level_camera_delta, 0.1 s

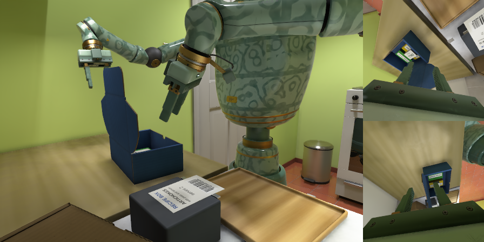R -292 26 812, 19 93 -32, 86 0 52, 50. L -28 86 523, -40 88 26, -37 10 -92, 50. Base. Camera 279, -1 20 98, 100 3 0

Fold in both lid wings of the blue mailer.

R500500500 L502489483501518507500 B500500500
